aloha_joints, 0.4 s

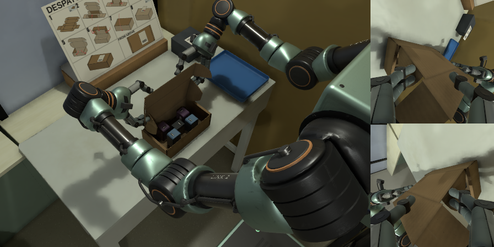R joints 34 2 66 52 -101 116, 577 -73 193, -6 76 -65, -32 -63 -71, 66, tips 0 -42 145, 12 41 147, -12 42 146. L joints 33 5 67 55 -101 116, 577 104 194, -5 -76 -65, 33 -63 71, 67, tips 0 42 145, 12 -41 147, -12 -42 146. Torso joints 761. Base. Camera 72 476 926, 41 -44 -80, -71 -70 3
[0.582, 0.093, 1.169, 0.961, -1.766, 2.022, 0.53, 0.000, 0.042, 0.145, 0.012, -0.041, 0.147, -0.012, -0.042, 0.146, 0.588, 0.030, 1.159, 0.909, -1.755, 2.025, 0.53, 0.000, -0.042, 0.145, 0.012, 0.041, 0.147, -0.012, 0.042, 0.146, 0.761, 0.000, 0.000, 0.000]

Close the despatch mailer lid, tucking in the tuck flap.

[0.293, 0.092, 1.595, 0.910, -1.642, 1.921, 0.52, 0.000, 0.043, 0.145, 0.012, -0.040, 0.147, -0.012, -0.041, 0.147, 0.300, 0.010, 1.586, 0.833, -1.653, 1.908, 0.52, 0.000, -0.042, 0.145, 0.012, 0.041, 0.147, -0.012, 0.040, 0.146, 0.761, 0.000, 0.000, 0.000]
